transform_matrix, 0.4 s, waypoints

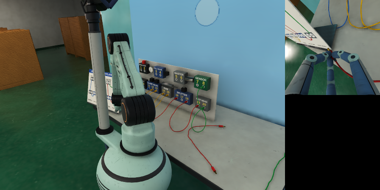R 228 523 94, 41 63 -65, -8 -69 -72, 5, tips 0 -11 147, 9 2 143, -12 -1 144. Base. Camera -413 -542 738, 57 71 -41, 76 -65 -7
matrix: 0.907 -0.083 0.413 0.228 -0.351 -0.689 0.634 0.523 0.232 -0.720 -0.654 0.094; gripper: 0.005; thumb: 0.000 -0.011 0.147; index: 0.009 0.002 0.143; middle: -0.012 -0.001 0.144
base: 0.000 0.000 0.000

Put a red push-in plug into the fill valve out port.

matrix: 0.755 -0.181 0.630 0.274 -0.585 -0.621 0.522 0.490 0.297 -0.763 -0.574 0.153; gripper: 0.008; thumb: 0.000 -0.010 0.147; index: -0.013 -0.005 0.127; middle: 0.009 -0.004 0.131
base: 0.000 0.000 -0.001
